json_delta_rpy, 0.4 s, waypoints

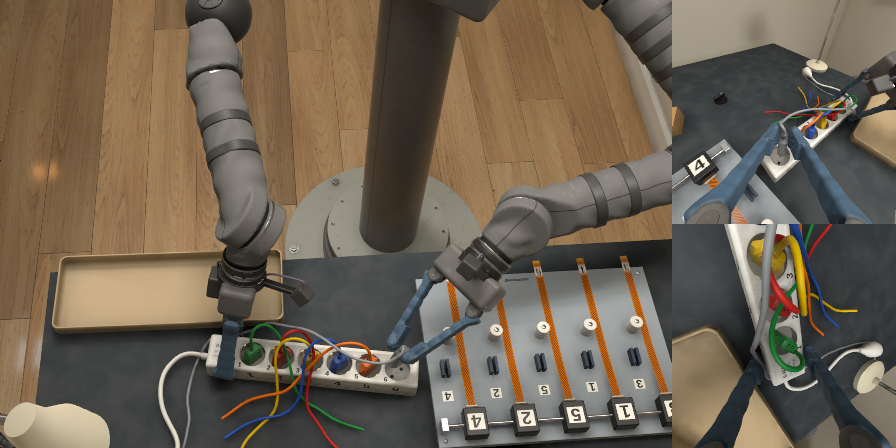R 709 95 32, 38 6 -92, 82 44 37, 60. L 588 324 110, 83 -23 -51, -29 -96 -3, 12. Camera 1077 498 1248, -45 -28 -85, -55 83 3

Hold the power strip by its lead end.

{"right": {"position": {"x": 0.2, "y": -0.2, "z": 0.3}, "rotation": {"roll": 0.1, "pitch": 0.0, "yaw": -0.2}, "grip": 0.40}, "left": {"position": {"x": -0.8, "y": -0.4, "z": -30.2}, "rotation": {"roll": 0.2, "pitch": 0.1, "yaw": 0.1}, "grip": 0.00}}
